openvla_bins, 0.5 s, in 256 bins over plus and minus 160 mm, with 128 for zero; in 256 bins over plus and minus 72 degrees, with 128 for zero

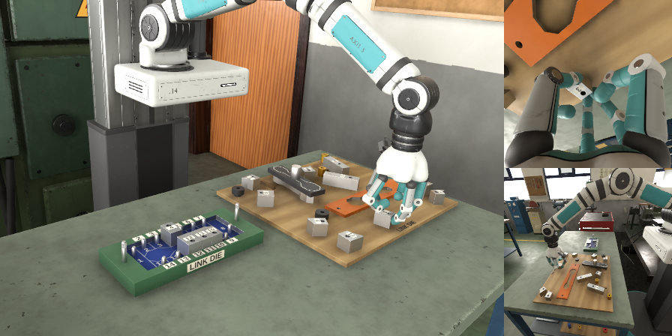R 294 98 952, -6 93 37, 70 30 -65, 18, tips 0 -27 147, 26 -8 108, 5 9 147, -9 11 146, -25 -9 108. Base. Camera 457, 6 -93 -36

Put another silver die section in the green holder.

108 93 108 127 138 132 5 128 128 128 128 128 128 128 128 128 128 128 128 128 128 128 128 128 128
